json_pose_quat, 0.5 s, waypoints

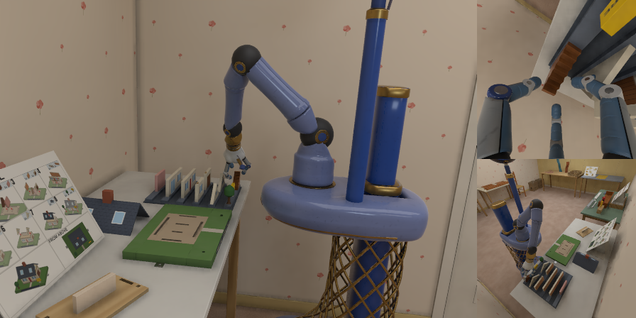R 370 -287 71, 1 -54 -84, 100 1 0, 55, tips 0 -36 146, 31 18 146, -31 18 146. Base. Camera 157 1310 522, 12 -96 -24, -99 -14 5
{"arm": {"position": [0.370, -0.287, 0.071], "rotation": [0.201, 0.675, 0.682, -0.199], "gripper": 0.055, "thumb": [0.000, -0.036, 0.146], "index": [0.031, 0.018, 0.146], "middle": [-0.031, 0.018, 0.146]}, "base": [0.000, 0.000, 0.000]}

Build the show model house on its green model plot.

{"arm": {"position": [0.369, -0.287, 0.036], "rotation": [0.201, 0.675, 0.682, -0.198]}}
